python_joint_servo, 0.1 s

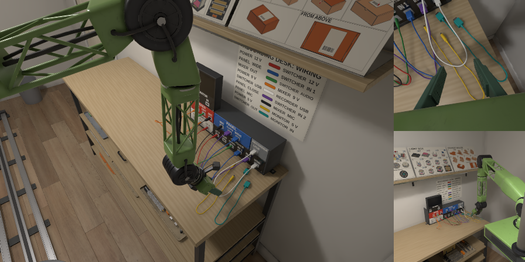R joints 12 70 112 -15 -39 -1, 880 -134 888, 59 4 -80, 6 -100 0, 61. Torso joints 971. Base. Camera 553 -637 1676, 34 69 -65, 90 -44 1
arm.servo_j([0.208, 1.221, 1.961, -0.258, -0.674, -0.015])
arm.gripper.move(0.061)
torso.move(0.971)
base.move(0.000, 0.000, 0.000)

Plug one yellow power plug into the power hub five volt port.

arm.servo_j([0.239, 1.263, 1.978, -0.303, -0.737, -0.055])
